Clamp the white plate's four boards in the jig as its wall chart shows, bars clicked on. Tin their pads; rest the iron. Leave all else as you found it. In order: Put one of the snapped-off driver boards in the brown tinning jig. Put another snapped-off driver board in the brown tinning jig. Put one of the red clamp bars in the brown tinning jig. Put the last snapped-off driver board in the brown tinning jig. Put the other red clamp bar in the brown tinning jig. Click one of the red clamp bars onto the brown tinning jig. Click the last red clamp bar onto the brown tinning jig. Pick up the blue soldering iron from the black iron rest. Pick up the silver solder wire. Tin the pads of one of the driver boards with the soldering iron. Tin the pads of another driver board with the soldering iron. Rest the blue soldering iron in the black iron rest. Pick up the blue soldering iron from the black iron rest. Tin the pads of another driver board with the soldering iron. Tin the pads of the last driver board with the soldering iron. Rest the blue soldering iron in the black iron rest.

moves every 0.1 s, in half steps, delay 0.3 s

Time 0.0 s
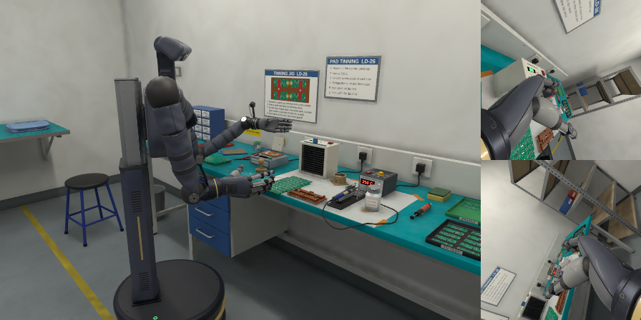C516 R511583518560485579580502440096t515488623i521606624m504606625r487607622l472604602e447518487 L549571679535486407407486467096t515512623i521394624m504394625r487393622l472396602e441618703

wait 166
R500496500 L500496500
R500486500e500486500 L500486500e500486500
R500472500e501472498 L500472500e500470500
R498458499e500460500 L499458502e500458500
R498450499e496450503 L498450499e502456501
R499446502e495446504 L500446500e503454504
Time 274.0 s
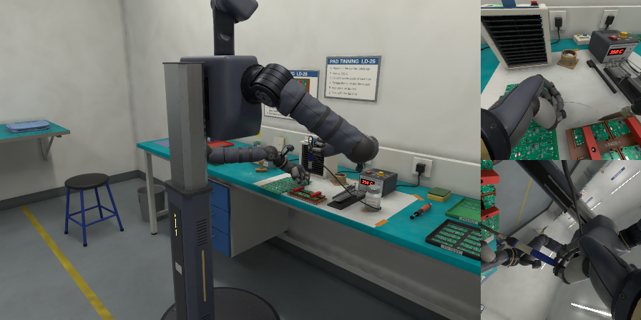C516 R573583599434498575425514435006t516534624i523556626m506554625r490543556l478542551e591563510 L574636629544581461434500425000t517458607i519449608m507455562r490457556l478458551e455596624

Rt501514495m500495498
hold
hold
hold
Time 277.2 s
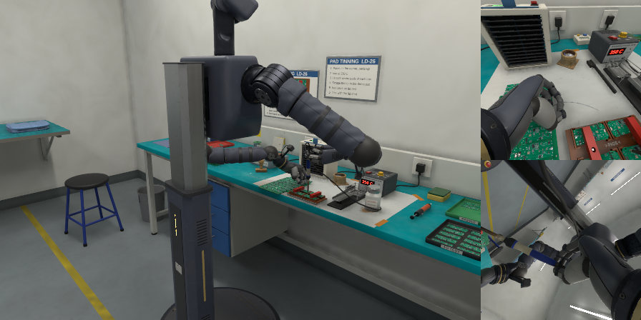C516 R568587584434498575425514435006t515534624i524556625m507555625r490543556l478542551e589561494 L574636629544581461434500425000t517458607i519449608m507455562r490457556l478458551e455596624

hold
hold
hold
Rt502514496i498493498m499494497
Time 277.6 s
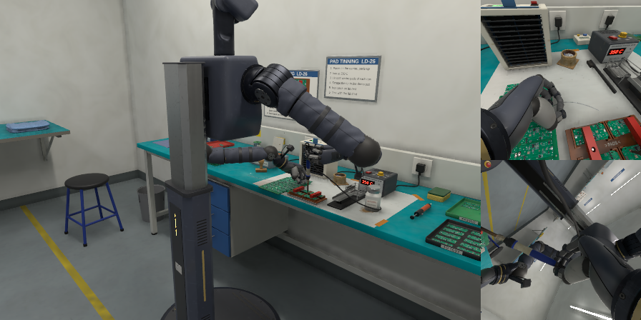C516 R567587584434498575425514435006t515534624i524556625m507555625r490543556l478542551e589561494 L574636629544581461434500425000t517458607i519449608m507455562r490457556l478458551e455596624

hold
hold
hold
hold
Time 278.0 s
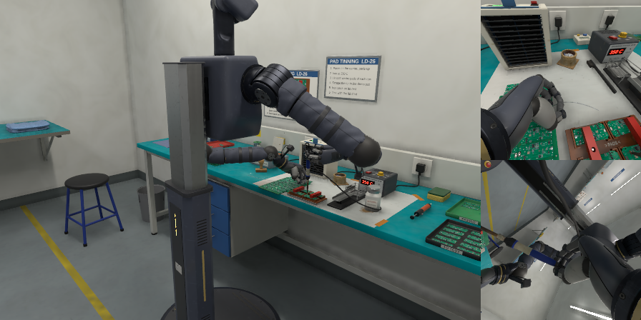C516 R567587584434498575425514435006t516534624i524556626m507555625r490543556l478542551e589561494 L574636629544581461434500425000t517458607i519449608m507455562r490457556l478458551e455596624

hold
hold
hold
hold
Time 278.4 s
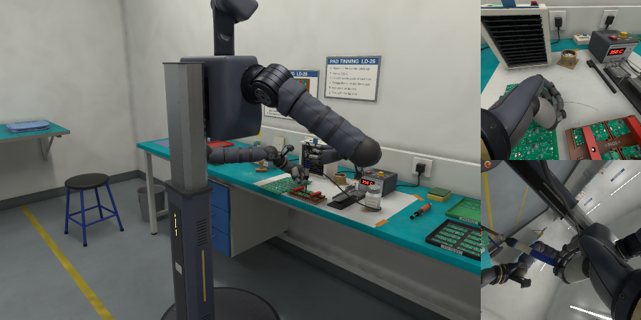C516 R567587584434498575425514435006t516534624i524556626m506555625r490543556l478542551e589561494 L574636629544581461434500425000t517458607i519449608m507455562r490457556l478458551e455596624

hold
hold
hold
hold
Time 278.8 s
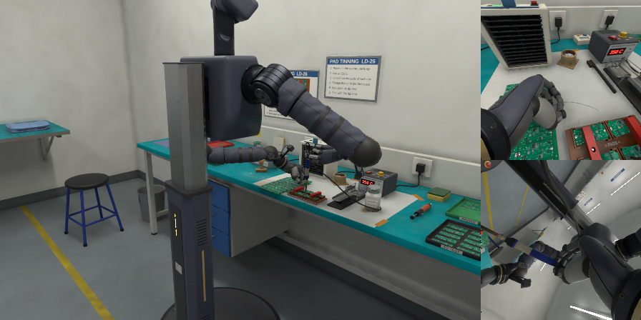C516 R567587584434498575425514435006t516534624i524556626m506555625r490543556l478542551e589561494 L574636629544581461434500425000t517458607i519449608m507455562r490457556l478458551e455596624

hold
hold
hold
hold
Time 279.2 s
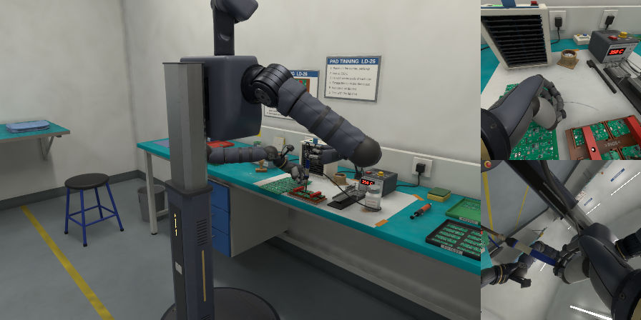C516 R567587584434498575425514435006t516534624i524556626m506555625r490543556l478542551e589561494 L574636629544581461434500425000t517458607i519449608m507455562r490457556l478458551e455596624

hold
hold
hold
hold
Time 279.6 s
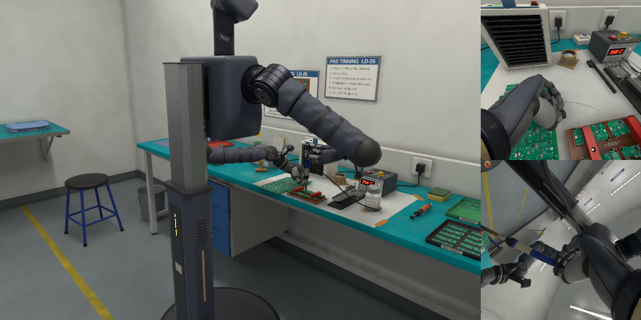C516 R567587584434498575425514435006t516534624i524556626m506555625r490543556l478542551e589561494 L574636629544581461434500425000t517458607i519449608m507455562r490457556l478458551e455596624

hold
hold
hold
hold
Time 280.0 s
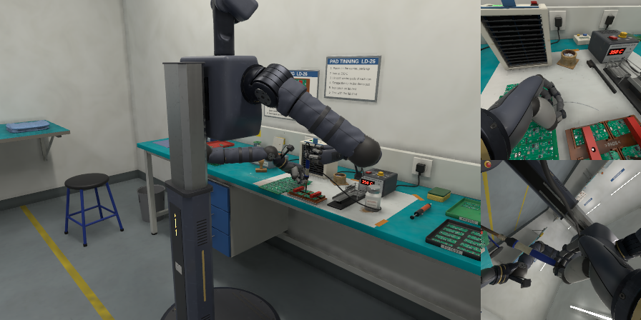C516 R567587584434498575425514435006t516534624i524556626m506555625r490543556l478542551e589561494 L574636629544581461434500425000t517458607i519449608m507455562r490457556l478458551e455596624

hold
hold
hold
hold
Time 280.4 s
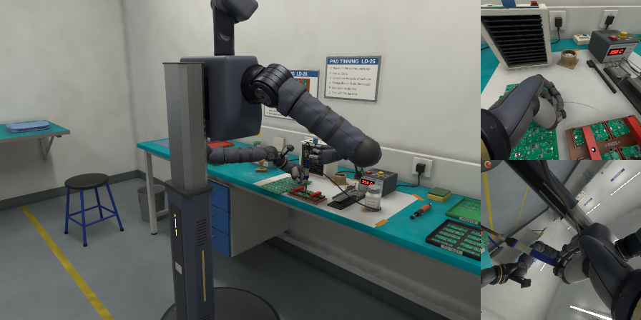C516 R567587584434498575425514435006t516534624i524556626m506555625r490543556l478542551e589561494 L574636629544581461434500425000t517458607i519449608m507455562r490457556l478458551e455596624

hold
hold
hold
hold
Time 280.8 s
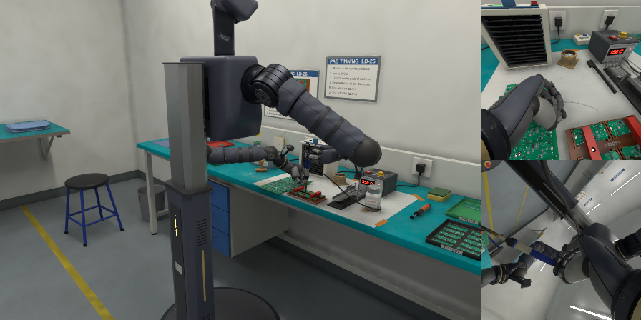C516 R567587584434498575425514435006t516534624i524556626m506555625r490543556l478542551e589561494 L574636629544581461434500425000t517458607i519449608m507455562r490457556l478458551e455596624

hold
hold
hold
hold
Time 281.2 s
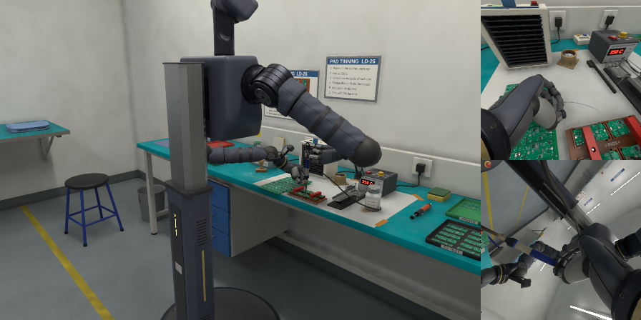C516 R567587584434498575425514435006t516534624i524556626m506555625r490543556l478542551e589561494 L574636629544581461434500425000t517458607i519449608m507455562r490457556l478458551e455596624

hold
hold
hold
hold
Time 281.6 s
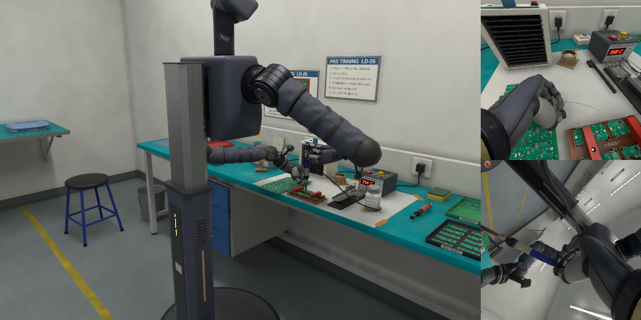C516 R567587584434498575425514435006t516534624i524556626m506555625r490543556l478542551e589561494 L574636629544581461434500425000t517458607i519449608m507455562r490457556l478458551e455596624

hold
hold
hold
Ri498492497m499495498
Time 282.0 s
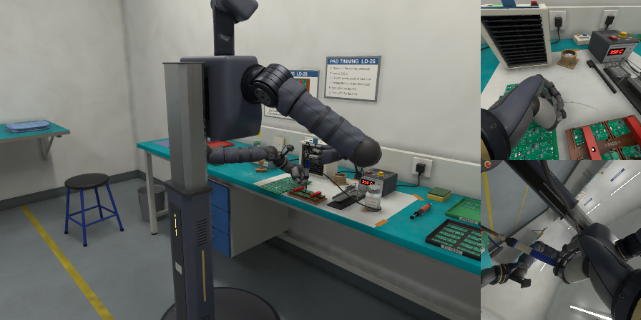C516 R567587584434498575425514435006t516534624i524556626m506555625r490543556l478542551e589561494 L574636629544581461434500425000t517458607i519449608m507455562r490457556l478458551e455596624

hold
hold
hold
hold
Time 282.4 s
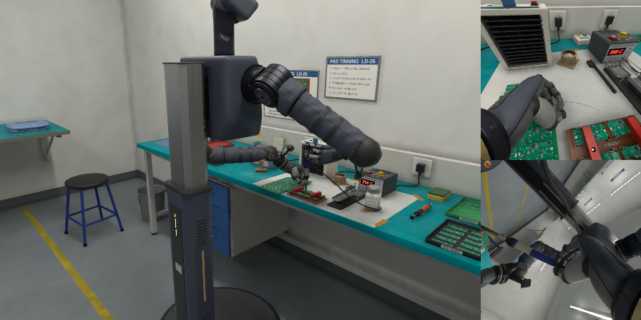C516 R567587584434498575425514435006t516534624i524556626m506555625r490543556l478542551e589561494 L574636629544581461434500425000t517458607i519449608m507455562r490457556l478458551e455596624

hold
hold
hold
hold
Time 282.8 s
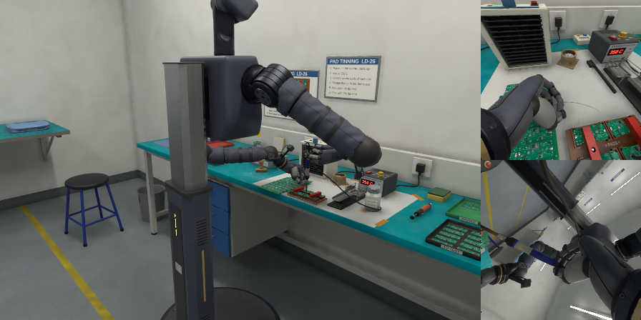C516 R567587584434498575425514435006t516534624i524556626m506555626r490543556l478542551e589561494 L574636629544581461434500425000t517458607i519449608m507455562r490457556l478458551e455596624

hold
hold
hold
hold
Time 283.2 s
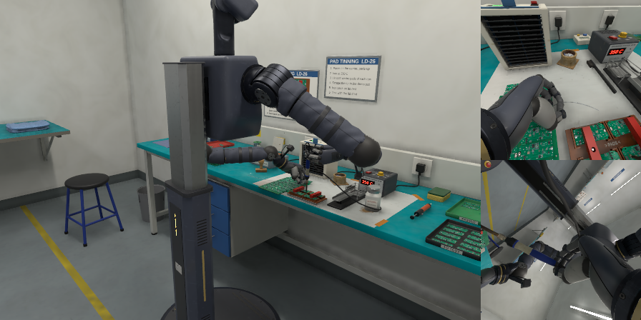C516 R567587584434498575425514435006t516534624i524556626m506555626r490543556l478542551e589561494 L574636629544581461434500425000t517458607i519449608m507455562r490457556l478458551e455596624

hold
hold
hold
hold
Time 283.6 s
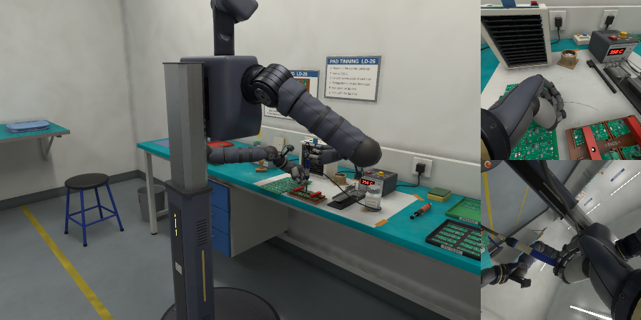C516 R567587584434498575425514435006t516534624i524556626m506555626r490543556l478542551e589561494 L574636629544581461434500425000t517458607i519449608m507455562r490457556l478458551e455596624

hold
hold
Rt501513496
hold
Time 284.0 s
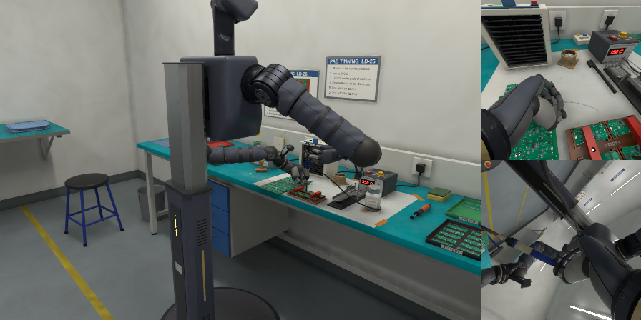C516 R567587584434498575425514435006t516534624i524556626m506555626r490543556l478542551e589561494 L574636629544581461434500425000t517458607i519449608m507455562r490457556l478458551e455596624

hold
R507482495
R516466490501500498500
R531466505507496490500
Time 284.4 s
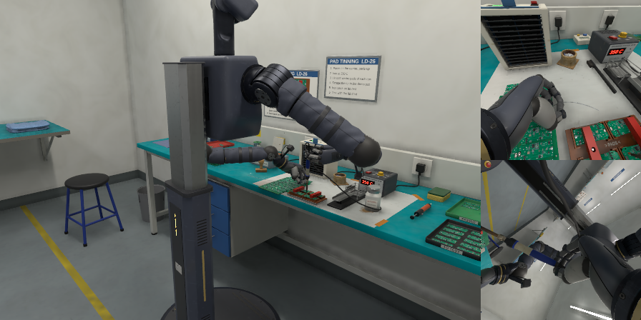C516 R567587584434498575425514435006t515534624i524556626m506555626r490543556l478542551e589561494 L574636629544581461434500425000t517458607i519449608m507455562r490457556l478458551e455596624

R542478529515492481500
R550494551520488474500t501514495i499491496
R555508563524488472500t502516494i498490496m500493497
R557514568526486468500t502519493m500492496
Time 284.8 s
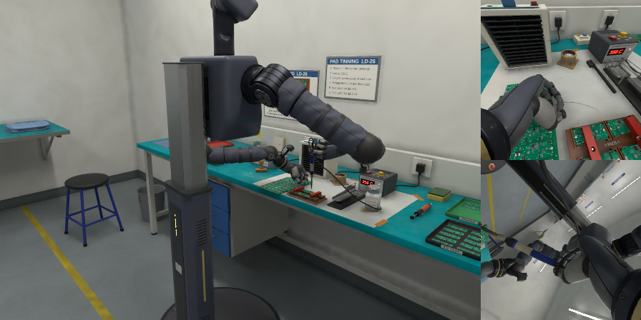C516 R572581584433499574427520434006t515534624i524556626m506555626r490543556l478542551e590559494 L574636629544581461434500425000t517458607i519449608m507455562r490457556l478458551e455596624

R556514565526486468500t502520493i497490496
R556512565524488467500t502519493
R554514565524490467500i498489495
R549516557520492474500
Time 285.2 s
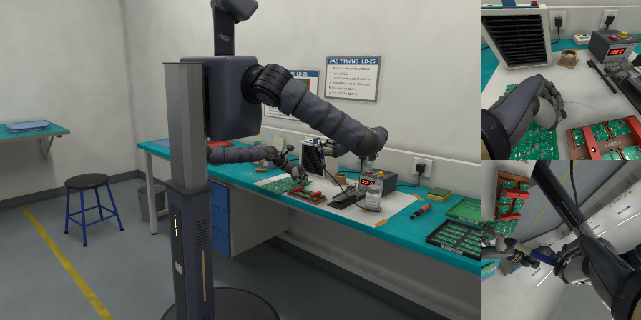C516 R584583597426501567441546434005t515535624i524556625m506555626r490543556l478542551e594558511 L574636629544581461434500425000t517458607i519449608m507455562r490457556l478458551e455596624

R542520549514494482500
R538524540506496488500
R534526534
R528524528
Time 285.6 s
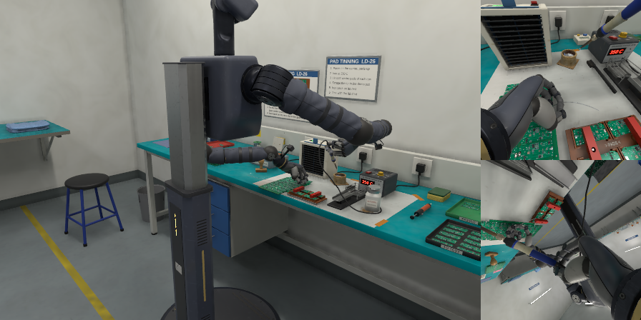C516 R595586609421505562456566439005t515535624i524556625m506555626r490543556l478542551e596554530 L574636629544581461434500425000t517458607i519449608m507455562r490457556l478458551e455596624

R522520523
hold
R503502504
Rt502516494i498491496
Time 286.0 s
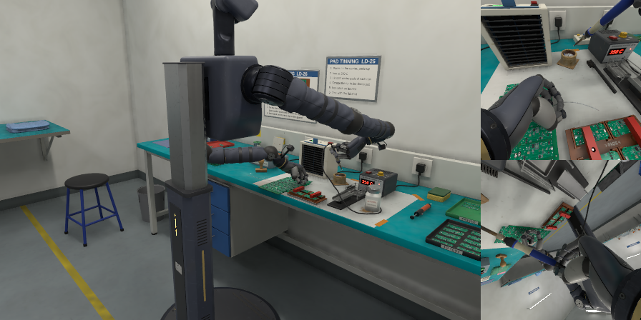C516 R601591616421507561460569439005t515535624i524556625m506555626r490543556l478542551e593548548 L574636629544581461434500425000t517458607i519449608m507455562r490457556l478458551e455596624

Rt502513496i498492497m500494497
hold
hold
Rt501513496
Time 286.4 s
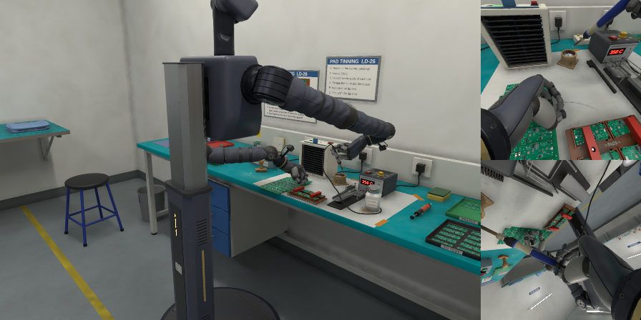C516 R602592616421507561460569439005t515535624i524556625m506555626r490543556l478542551e591545555 L574636629544581461434500425000t517458607i519449608m507455562r490457556l478458551e455596624

R500500500
hold
hold
hold
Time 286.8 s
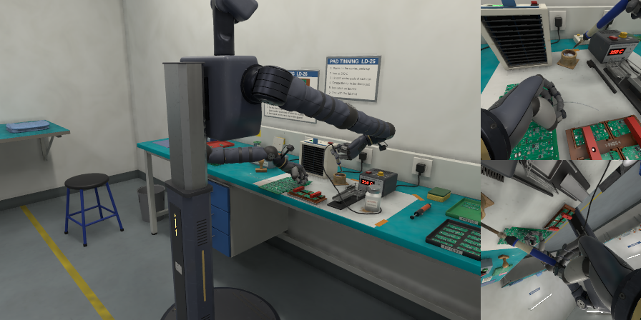C516 R602592617421508561460569439006t516534624i524556625m507554625r490543556l478542551e591545555 L574636629544581461434500425000t517458607i519449608m507455562r490457556l478458551e455596624

hold
hold
hold
hold
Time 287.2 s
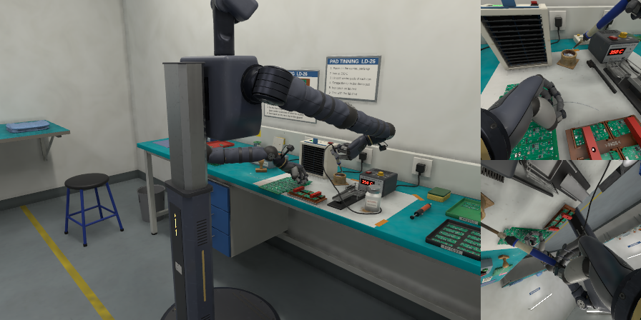C516 R602592617421508561460569439006t516534624i524556625m507554625r490543556l478542551e591545556 L574636629544581461434500425000t517458607i519449608m507455562r490457556l478458551e455596624

hold
hold
hold
hold
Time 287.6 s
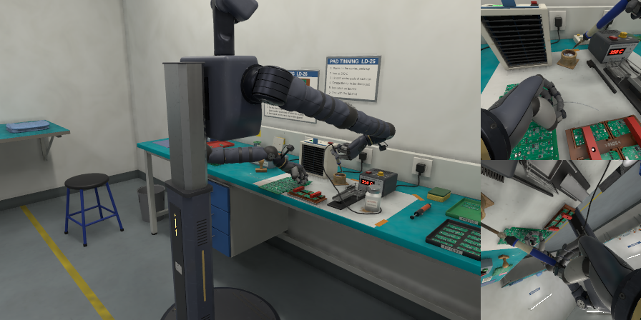C516 R602592617421508561460569439006t516534624i524556625m507554625r490543556l478542551e591545556 L574636629544581461434500425000t517458607i519449608m507455562r490457556l478458551e455596624

hold
hold
hold
hold
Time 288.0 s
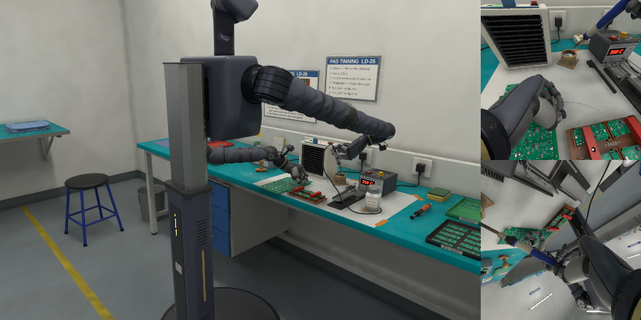C516 R602592617421508561460569439006t516534624i524556625m507554625r490543556l478542551e591545556 L574636629544581461434500425000t517458607i519449608m507455562r490457556l478458551e455596624

hold
R500500500
hold
hold
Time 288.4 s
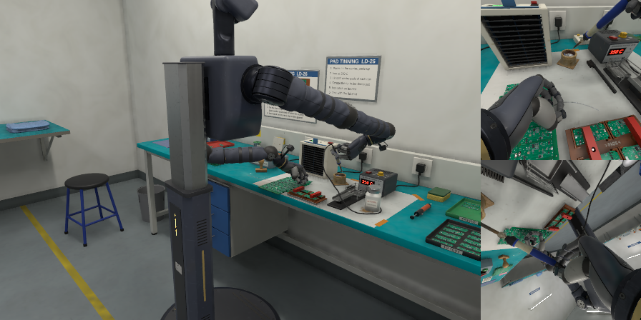C516 R602592617421508561460569439006t516534624i524556625m507554625r490543556l478542551e591545556 L574636629544581461434500425000t517458607i519449608m507455562r490457556l478458551e455596624

hold
hold
hold
hold
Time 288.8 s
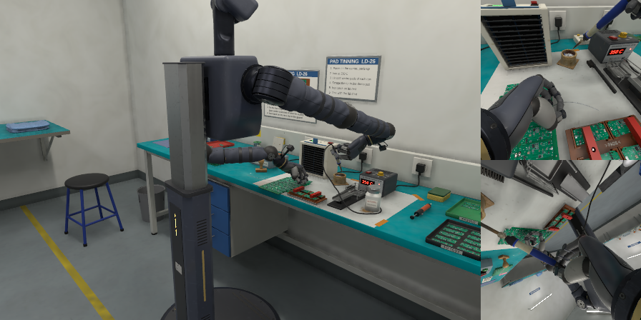C516 R602592617421508561460569439006t516534624i524556625m507554625r490543556l478542551e591545556 L574636629544581461434500425000t517458607i519449608m507455562r490457556l478458551e455596624

hold
hold
hold
hold
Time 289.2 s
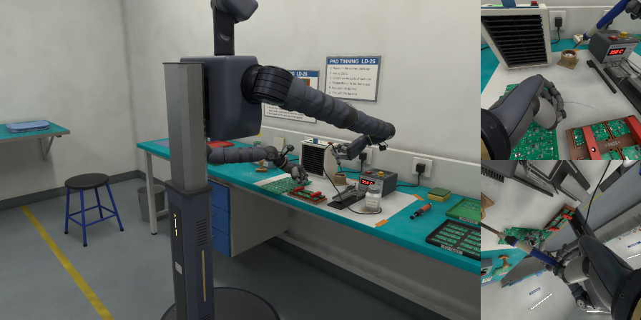C516 R602592617421508561460569439006t516534624i524556625m507554625r490543556l478542551e591545556 L574636629544581461434500425000t517458607i519449608m507455562r490457556l478458551e455596624

hold
hold
Ri498493498m499494497
hold
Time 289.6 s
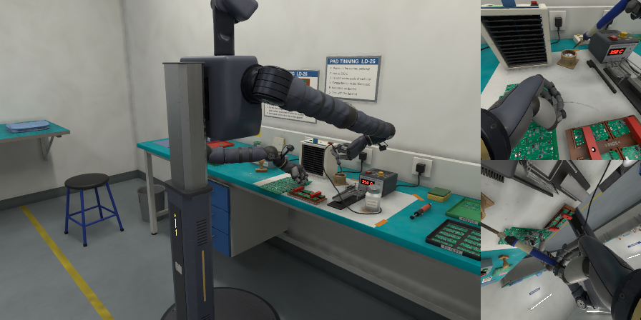C516 R602592617421508561460569439006t516534624i524556625m507554625r490543556l478542551e591545556 L574636629544581461434500425000t517458607i519449608m507455562r490457556l478458551e455596624

hold
hold
hold
hold
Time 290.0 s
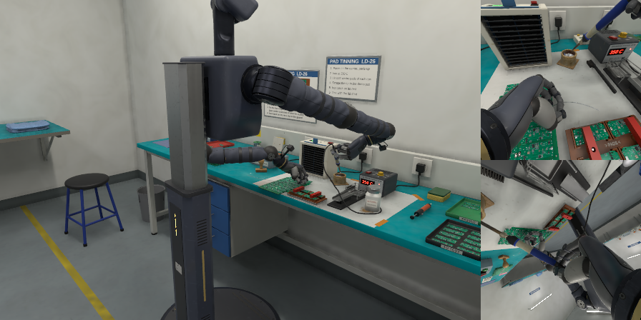C516 R602592617421508561460569439006t516534624i524556626m506554625r490543556l478542551e591545556 L574636629544581461434500425000t517458607i519449608m507455562r490457556l478458551e455596624

hold
hold
hold
hold
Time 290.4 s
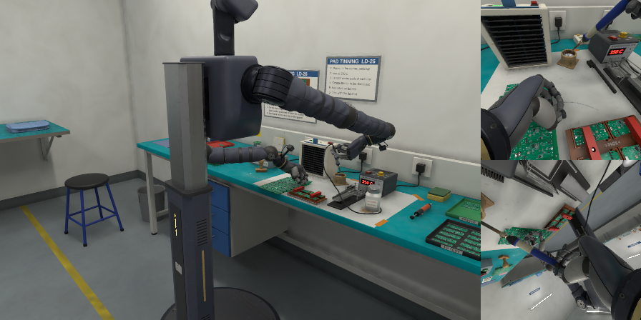C516 R602592617421508561460569439006t516534624i524556626m506554625r490543556l478542551e591545556 L574636629544581461434500425000t517458607i519449608m507455562r490457556l478458551e455596624

hold
hold
hold
hold
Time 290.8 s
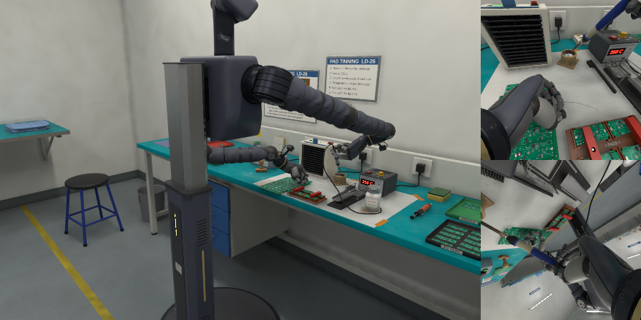C516 R602592617421508561460569439006t516534624i524556626m506554625r490543556l478542551e591545556 L574636629544581461434500425000t517458607i519449608m507455562r490457556l478458551e455596624

hold
hold
hold
hold
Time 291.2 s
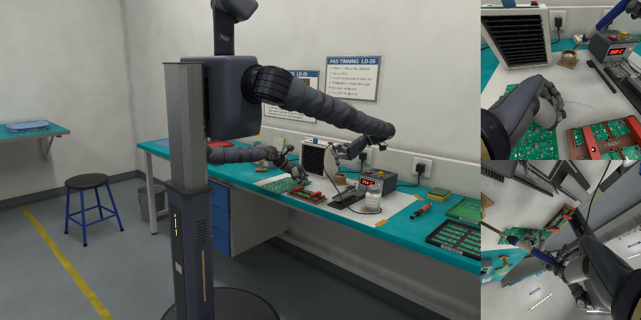C516 R602592617421508561460569439006t516534624i524556626m506554625r490543556l478542551e591545556 L574636629544581461434500425000t517458607i519449608m507455562r490457556l478458551e455596624

R495510504503506499500
R488520510504514497500
R485524508503518499500t501514495i499491496
R486520509503516499500t501516495i498490496m499493497
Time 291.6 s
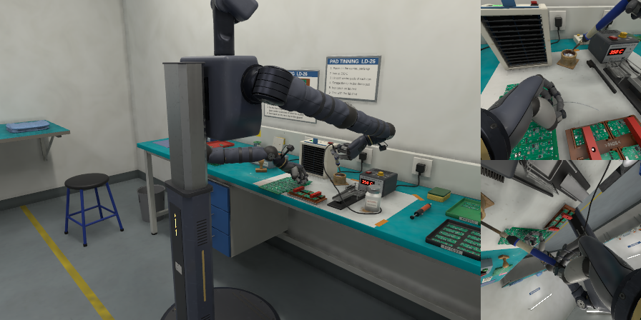C516 R602592617421508561460569440006t516534624i524556626m506554625r490543556l478542551e591545556 L574636629544581461434500425000t517458607i519449608m507455562r490457556l478458551e455596624

R492518507501510498500t501518494i498490496m499492496
R498516508t500513496i498493497m500495497
R500514509500502500500
R500512509
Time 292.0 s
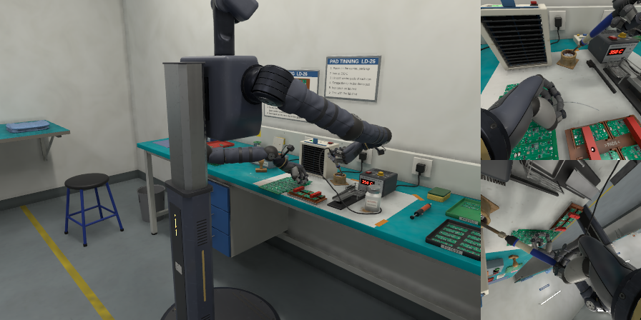C516 R600597619429507570454571446006t516534624i524556625m506554625r490543556l478542551e593553544 L574636629544581461434500425000t517458607i519449608m507455562r490457556l478458551e455596624

R504506502
R504502497
R505500494
R505500496
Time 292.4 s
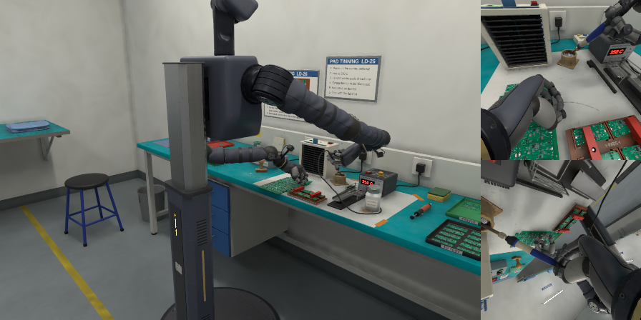C516 R600600621429507571454571446006t515534624i524556625m506555625r490543556l478542551e591553546 L574636629544581461434500425000t517458607i519449608m507455562r490457556l478458551e455596624

R499498502
R492498507
R495500504
R504500497
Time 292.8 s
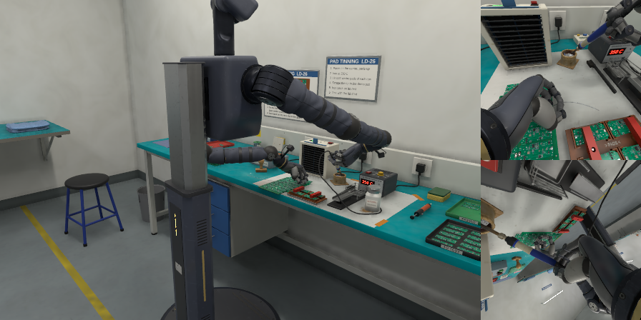C516 R601600620430507571454571446006t515534624i524556625m506555625r490543556l478542551e591553547 L574636629544581461434500425000t517458607i519449608m507455562r490457556l478458551e455596624

R505500494
R503498495
R499492497
R494484499
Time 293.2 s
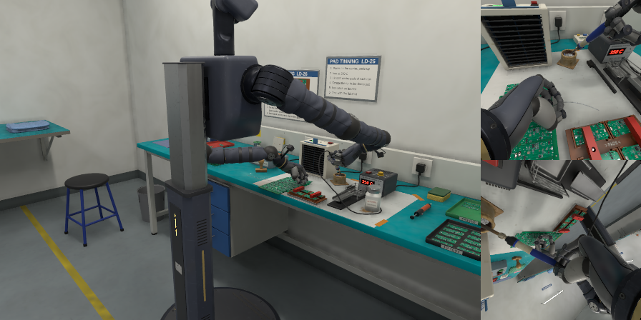C516 R601600621429507570454571446006t515534624i524556625m506555625r490543556l478542551e591553547 L574636629544581461434500425000t517458607i519449608m507455562r490457556l478458551e455596624

R490476497
R490470493e515500463
R489468490e516496461
R489468490
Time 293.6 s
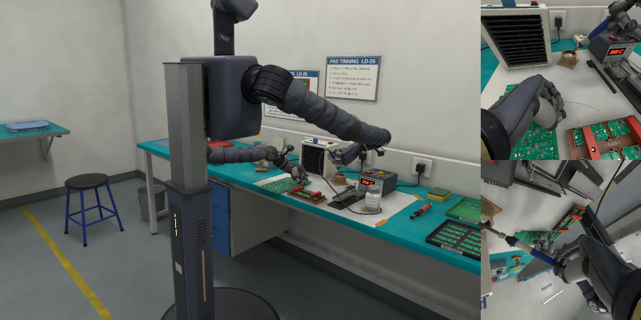C516 R600598620429508570454571446006t515534624i524556625m506555625r490543556l478542551e592553545 L574636629544581461434500425000t517458607i519449608m507455562r490457556l478458551e455596624

R492480494
hold
R500498500
hold
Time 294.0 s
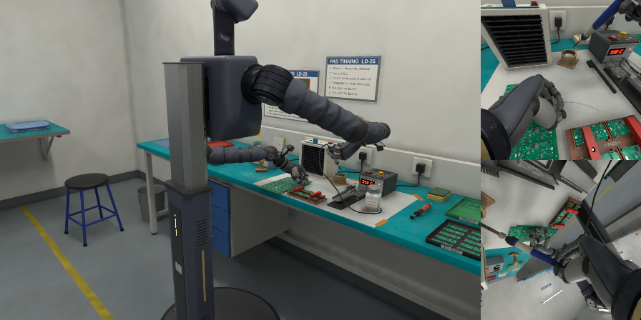C516 R598592618430508571454571446006t515535624i524556625m506555625r490543556l478542551e595553537 L574636629544581461434500425000t517458607i519449608m507455562r490457556l478458551e455596624

hold
hold
hold
hold
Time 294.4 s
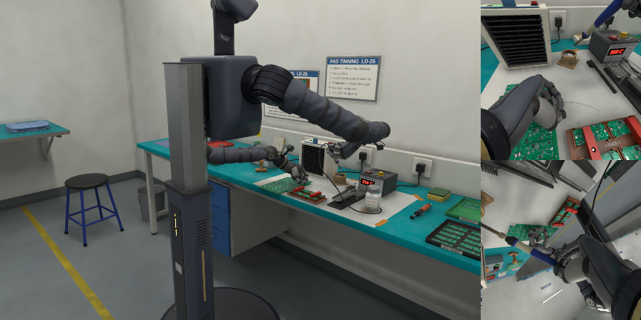C516 R598591618430507571454571446006t515535624i524556625m506555625r490543556l478542551e595553536 L574636629544581461434500425000t517458607i519449608m507455562r490457556l478458551e455596624

hold
hold
hold
hold
